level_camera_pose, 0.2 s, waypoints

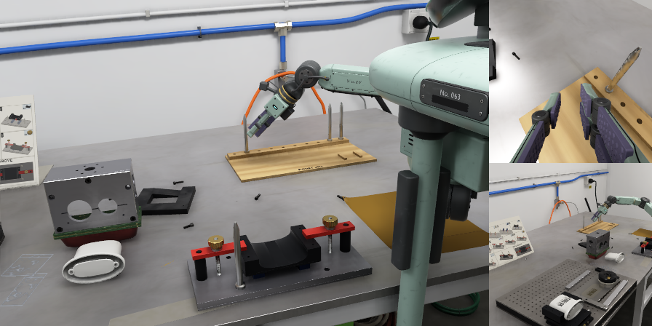R 7 385 1326, -66 71 26, 38 1 93, 26. Base. Camera 516, -2 35 94, 100 6 0
R502596582434571526538501593026 B500500500

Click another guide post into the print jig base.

R503597597438570534548500588026
